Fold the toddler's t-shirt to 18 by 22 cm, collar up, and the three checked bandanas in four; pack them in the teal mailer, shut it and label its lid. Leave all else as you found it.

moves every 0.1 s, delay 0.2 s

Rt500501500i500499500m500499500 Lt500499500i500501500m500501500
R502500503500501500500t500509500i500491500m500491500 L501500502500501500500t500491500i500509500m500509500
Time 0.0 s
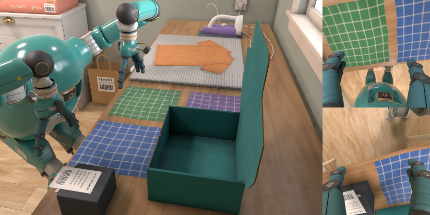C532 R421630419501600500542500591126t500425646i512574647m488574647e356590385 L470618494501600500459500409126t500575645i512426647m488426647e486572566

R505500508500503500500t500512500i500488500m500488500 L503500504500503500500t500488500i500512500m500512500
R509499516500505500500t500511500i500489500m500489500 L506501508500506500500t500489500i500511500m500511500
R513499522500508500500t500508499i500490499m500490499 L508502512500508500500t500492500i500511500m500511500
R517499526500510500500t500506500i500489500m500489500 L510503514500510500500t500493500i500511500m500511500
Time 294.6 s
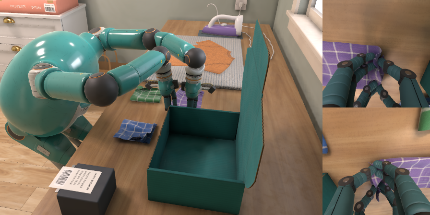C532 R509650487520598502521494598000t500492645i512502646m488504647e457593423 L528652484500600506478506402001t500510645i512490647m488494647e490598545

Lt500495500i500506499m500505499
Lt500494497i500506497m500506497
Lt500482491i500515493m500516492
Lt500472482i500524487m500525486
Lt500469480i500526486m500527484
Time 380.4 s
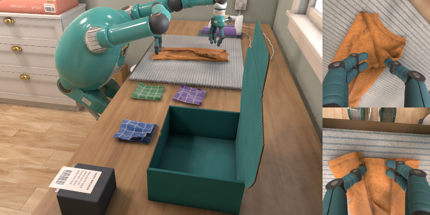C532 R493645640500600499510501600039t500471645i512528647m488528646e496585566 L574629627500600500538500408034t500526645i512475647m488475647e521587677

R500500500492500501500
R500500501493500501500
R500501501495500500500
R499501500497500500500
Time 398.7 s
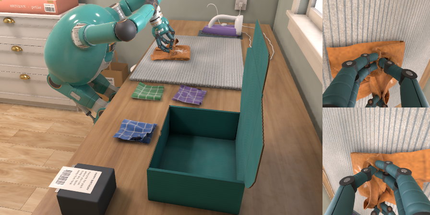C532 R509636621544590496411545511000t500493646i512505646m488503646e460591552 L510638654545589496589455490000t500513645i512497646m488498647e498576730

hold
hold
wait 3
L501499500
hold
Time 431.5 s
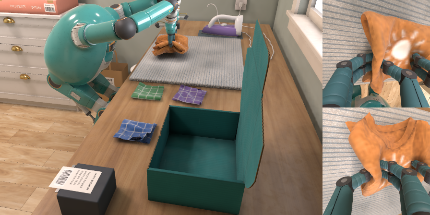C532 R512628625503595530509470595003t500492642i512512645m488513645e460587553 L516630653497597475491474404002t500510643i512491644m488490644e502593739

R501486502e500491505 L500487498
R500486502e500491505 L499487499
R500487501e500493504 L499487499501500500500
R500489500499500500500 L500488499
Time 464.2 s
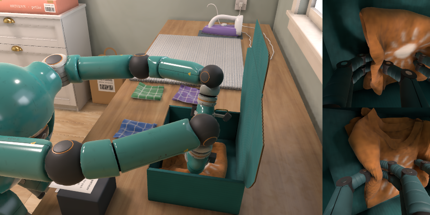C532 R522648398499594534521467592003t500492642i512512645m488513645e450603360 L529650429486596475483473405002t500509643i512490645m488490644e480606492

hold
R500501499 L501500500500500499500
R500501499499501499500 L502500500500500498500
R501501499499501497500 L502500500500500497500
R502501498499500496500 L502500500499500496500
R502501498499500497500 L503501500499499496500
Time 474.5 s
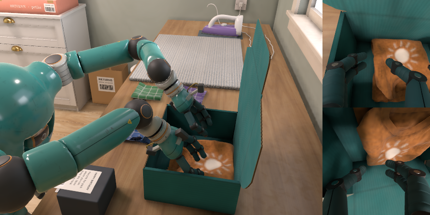C532 R525633393568573507508484598040t500470646i512527647m488527647e434591334 L533634433563575478473494404039t500529645i512473646m488472647e477597518

R502501502t500498499 L501500497m500494499
R503500505 L500500494m500496500
R504499507t500500499 L500499492m500499500
R504498506t500503500 L502497493m500505500
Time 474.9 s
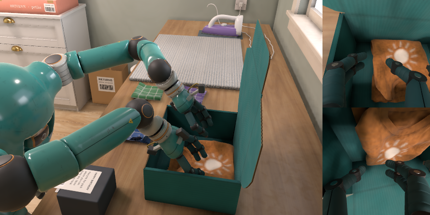C532 R525633394568573507508484598042t500468645i512527647m488527647e435591335 L534634432563575478474494404042t500529645i512473646m488466646e477598517

R504494504 L503494495m500507500
R504490503t500503500 L502490496
R503489501 L501489497
R501489500t500501500 L500489499
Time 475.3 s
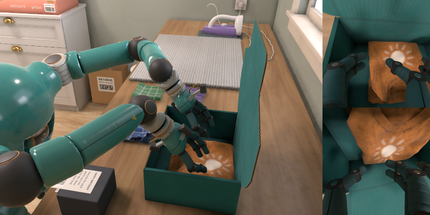C532 R527630396568573507508484598039t500471645i512527647m488527647e436590338 L535631429562575478473494404039t500529645i512473646m488471646e478597514

R500489500 L500490500
R500489500 L500489501
R499490500 L499489501
R498489500 L498489501
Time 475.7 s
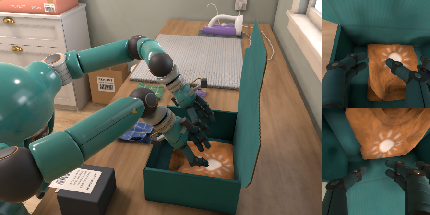C532 R527626396568573507507484598038t500472645i512527647m488527647e436589338 L535627429562575478473494404039t500529645i512473646m488472646e477595513

R497489500e497490501 L497490501
R497489500e497491501 L497490501
R497492501 L497491501e498493501
R498495500 L498494500
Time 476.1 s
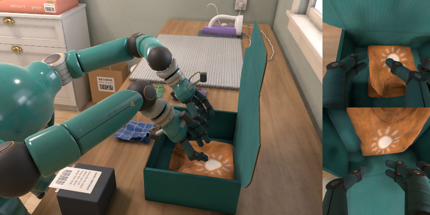C532 R526621396568573507507484598038t500472645i512527647m488527647e435586338 L534622429562575478473494404039t500529645i512473646m488472646e477593513

R498496500 L498496500
hold
hold
R501500501499501502500t500498500i500502500m500502500 L496496504500501502500t500499500i500501500
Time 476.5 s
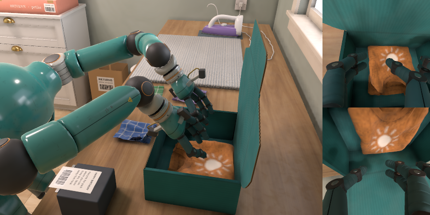C532 R525619396568573507507484598038t500472645i512527647m488527647e434585338 L533620430562575478473494404039t500529645i512473646m488472646e476591514

R501500502498501504500t500490500i500510500m500510500 L490492509500501505500t500497500m500501500
R501500504498501507500t500489500i500511500m500511500 L484487514500501508500t500488497i500508498m500508498
R502501504498502509500 L480485518500501510500t500498500i500501500m500501500
R502501505497502511500 L476486521500502512500t500490497i500509498m500508498
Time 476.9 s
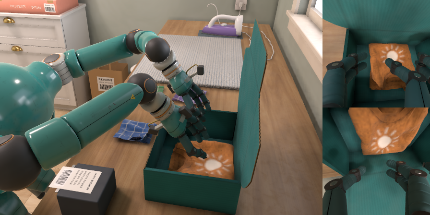C532 R526620397563577505510486599052t500465645i512534647m488534647e436584341 L529617433557579477473492404033t500525645i512475646m488474646e475589516

R502502507497502511500 L473490522500502513500t500504501i500499501m500499501
R502503508497502510500 L472495522501502512500
R502504508498502509500 L471499522502502511500
R502506509499502509500 L469503523503501510500t500502501m500499501
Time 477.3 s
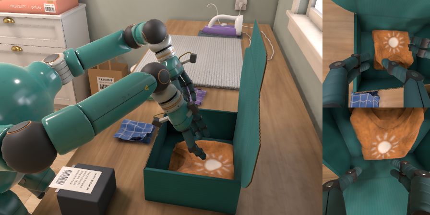C532 R526621400550586500514492599060t500461645i512538647m488538647e441583351 L517613443542588476472488405028t500523644i512478646m488477646e472587524

R502509511499501508500 L468506523503501510500
R502512512499501508500 L468508523503502511500e490498519
R502513511498501508500 L468510523503502511500
R502514510498501508500 L469511521503501510500
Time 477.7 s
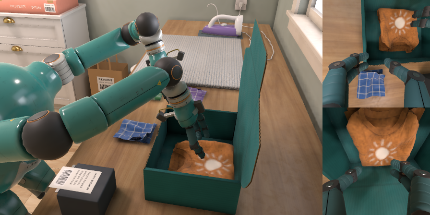C532 R527624404539592498517496598060t500461645i512538647m488538647e446584361 L503615453527594479472487405031t500525645i512477646m488476647e468587533

R502514510499501508500 L471512519503501510500
R502515509499501508500 L474514517503501510500
R501515507500501507500 L477516516502501509500
R501517506500501506500 L479522514502501508500
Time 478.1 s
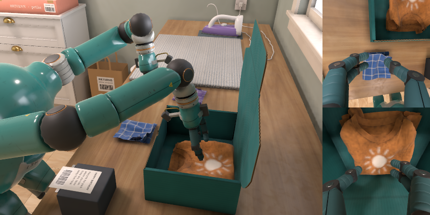C532 R527631408527596495519500598060t500461645i512538647m488538647e450588371 L490621461513598483472487405031t500525645i512477646m488476647e465588540

R501518505501501505500 L481527512502500508500
R501517505501500504500 L484530510502500507500
R501517503501500504500 L486531509501500506500
R501514503501500503500 L490526507501500504500e494504509
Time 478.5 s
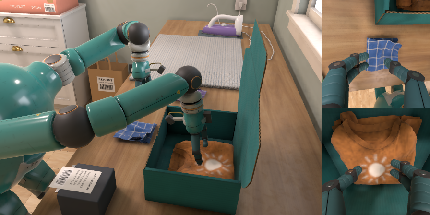C532 R528638411519598496520500598060t500461645i512538647m488538647e452592377 L481632467502599486473487405031t500525645i512477646m488476647e462592546

R501509501500500502500 L494518504501500503500
R500505500 L497508501
R500502500500500501500 L499503500
hold
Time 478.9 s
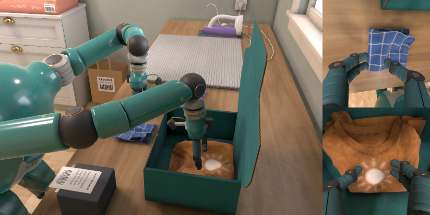C532 R528643412515599497520500598060t500461645i512538647m488538647e453595380 L478640469497599487474486404031t500525645i512477646m488476647e460594548

hold
R500501500
R500503500
R500505499501500501500
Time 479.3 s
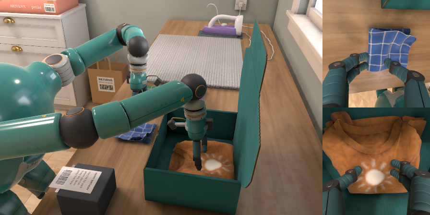C532 R528643412515599497520500598060t500461645i512538647m488538647e453595380 L478640469497599487474486404031t500525645i512477646m488476647e460594549

R500505499
R500506500501500501500
R500506500501500501500
R500505500501500502500
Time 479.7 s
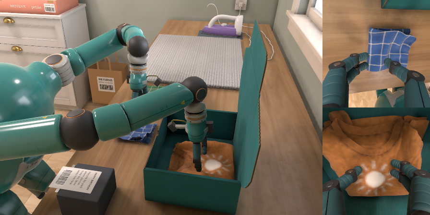C532 R528645411514599498520499598060t500461645i512538647m488538647e453597380 L478640469497599487474486404031t500525645i512477646m488476647e460594548

R500504500
hold
hold
hold
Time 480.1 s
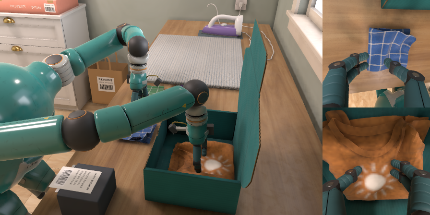C532 R528646412512599499520499598060t500461645i512538647m488538647e453598381 L478640469497599487474486404031t500525645i512477646m488476647e460594548

R499500500
R498500501
R497500501
R496501501
R495501501
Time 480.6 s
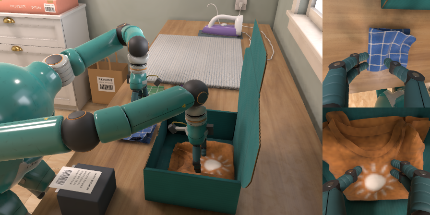C532 R527646412512599499520499598060t500461645i512538647m488538647e453598380 L478640469497599487474486404031t500525645i512477646m488476647e460594548

R495500501
R495500501e497495492
R494500501
R495500501
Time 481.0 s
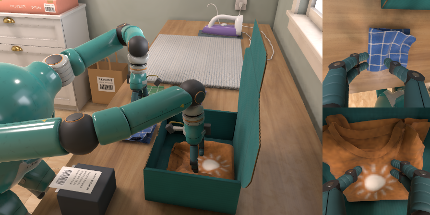C532 R525647412512599499520499598060t500461645i512538647m488538647e453597377 L478640469497599487474486404031t500525645i512477646m488476647e460594548

R496500501
R496500501
hold
hold
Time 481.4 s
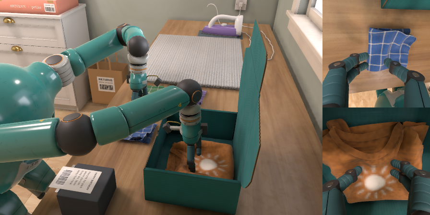C532 R523646413512599499520499598060t500461645i512538647m488538647e452596374 L478640469497599487474486404031t500525645i512477646m488476647e460594548

hold
hold
R498500500
R497500500
R497500500
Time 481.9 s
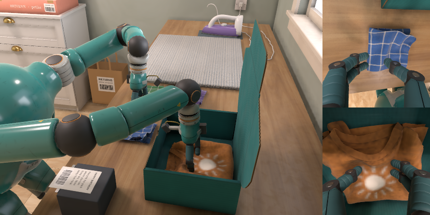C532 R523646413512599499520499598060t500461645i512538647m488538647e452596374 L478640469497599487474486404031t500525645i512477646m488476647e460594548

R498500501
R498500501
R497500501
hold
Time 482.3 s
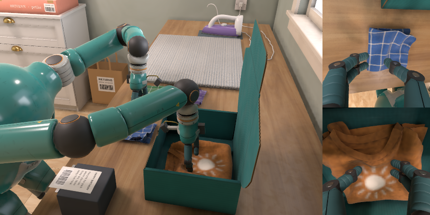C532 R522646413512599499520499598060t500461645i512538647m488538647e452595373 L478640469497599487474486404031t500525645i512477646m488476647e460594548

hold
hold
R501494500500500499500 L500502501500501500500
R501486499500500497500 L500504502500502501500
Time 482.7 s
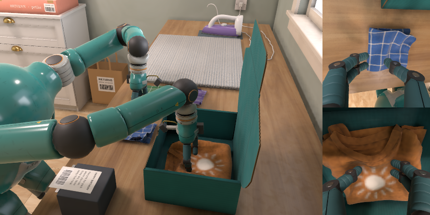C532 R521646413512599499520499598060t500461645i512538647m488538647e452595372 L478640469497599487474486404031t500525645i512477646m488476647e460594548

R501477498499500495500 L500506503500502501500
R501471497499500493500 L500507502500503500500
R500467496499505492500 L500507502
R497465493500510491500 L500507501
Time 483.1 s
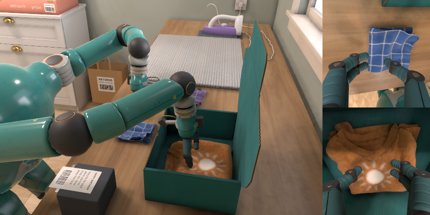C532 R521637412519598498520498598060t500461645i512538647m488538647e450591370 L478643470496599487471486405031t500525645i512477646m488476647e460595549

R494465489501513491500e488478482 L500506500
R493467485502514491500e486477480 L500505499
R492472483502515491500 L500505500
R491476483503515491500 L500505500
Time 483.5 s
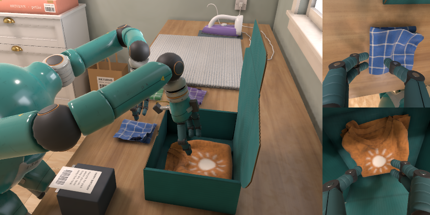C532 R520622408532595495536493593060t500461645i512538647m488538647e445581363 L478645470496599487470486406031t500525645i512477646m488476647e460596550

R491480483504514492500 L500505500
R490482483506514492500 L500504500
R489484483506514493500 L500504500
R488485482506514493500 L500504500
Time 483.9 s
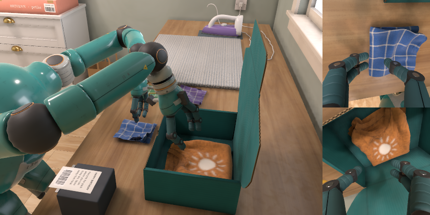C532 R516613400542590492554482582060t500461645i512538647m488538647e439577353 L478647470496599487470486406031t500525645i512477646m488476647e460596550

R487486482506514492500 L500504500
R487488482507514492500 L500504500
R487489482507514493500e483494481 L500503500
R488489483506514493500 L500503500
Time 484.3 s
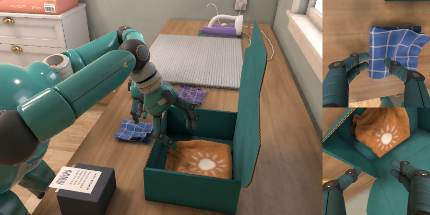C532 R510607392551585491567467567060t500461645i512538647m488538647e432575343 L478649470496599487470486406031t500525645i512477646m488476647e460597550

R488490484506514493500 L500503500
R488491485507513493500 L500503500
R489491485509513493500 L500503500
R489491486510513492500 L500503500
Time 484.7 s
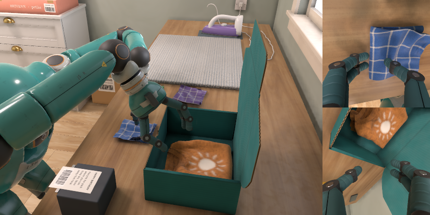C532 R505603385558580488574453548060t500461645i512538647m488538647e425573335 L478650470496599487470486406031t500525645i512477646m488476647e460597550

R489491487510512492500 L500503500
R488492487509512493500 L500502500
R488493487509512493500 L500502500
R489493488510512493500e488508486 L500503500
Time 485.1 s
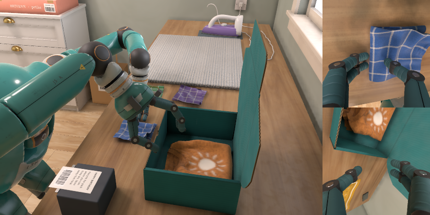C532 R500599379565575488575439526060t500461645i512538647m488538647e418574328 L478651470496599487470486406031t500525645i512477646m488476647e460598550

R489493488510512492500 L500503500
R489495488509512493500 L500502500
R490495490509511493500 L500503500
R491496492508510494500
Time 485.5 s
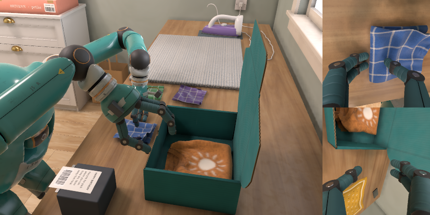C532 R495596374571569486570428503060t500461645i512538647m488538647e413576323 L478652470496599487470486406031t500525645i512477646m488476646e460598550

R493497494506508495500 L500503499
R495498496504505497500 L500504499i500499501
R498500497502503498500
Lm500499501
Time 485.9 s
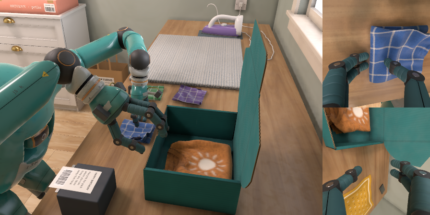C532 R492594371575565484563424488060t500461645i512538647m488538647e409577320 L478652470496599487470487406031t500525645i512477646m488476646e460598550

Li500498501
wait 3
L500503498499500501500t500495500i500504501m500504501
L499503497498500502500
L499503496497501502500i500505500
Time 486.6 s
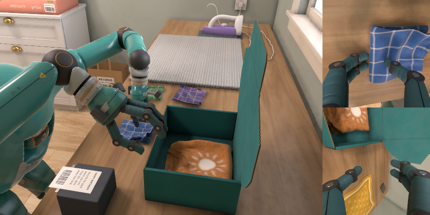C532 R492594371575564483562423486060t500461645i512538647m488538647e409577320 L478652470496599487470487405031t500525645i512477646m488476646e460598550

L499504497496501501500t500495500i500505500m500505500
L499503497496500501500i500505500m500505500
L498503496496500502500t500496500i500505500
R500500500 L498503496495500502500t500495500i500504500m500504500
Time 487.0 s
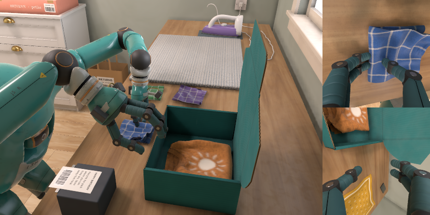C532 R492594371575564483562423486060t500461645i512538647m488538647e409577320 L478652469495599484470483406019t500519645i512482646m488482646e460598551

L499503498494500502500i500504500m500504500
Lt500495500i500504501m500503501
L499502498498500501500t500495500i500503501m500503501
L499502498t500495500i500503501m500503501
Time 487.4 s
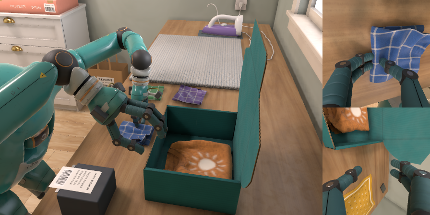C532 R492594371575564483563423486060t500461645i512538647m488538647e409577320 L477653468493597477470476408008t500513645i512488646m488488646e458599553

Lt500495500i500504500m500504500
Lt500495500i500504500m500504500
Lt500494500i500505500m500504500
Lt500499499i500505500m500505500
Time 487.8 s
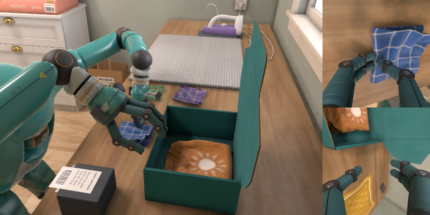C532 R492594371575564483562423486060t500461645i512538647m488538647e409577320 L477653468492597476470475408001t500509646i512492647m488491646e458599553

Li500506500m500505500
Li500507499m500506499
Lm500506499
Lt500491496i500506497m500505497
